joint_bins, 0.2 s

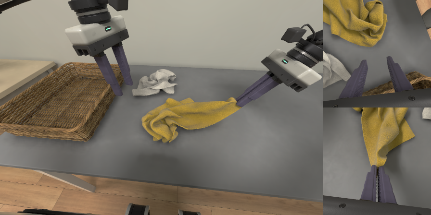R joints 108 59 -96 92 -60 84 -55, 478 -241 891, 1 42 -91, 100 -1 0, 5. L joints 116 40 -90 96 -64 99 -47, 437 156 958, -1 -12 -99, -95 30 -3, 46. Torso joints 201. Base. Head 6 46. Camera 150 8 1171, 69 7 -72, 10 -100 0

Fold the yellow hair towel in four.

128 131 128 128 128 130 126 13 126 125 128 124 128 126 131 91 128 128 128 128 128 128
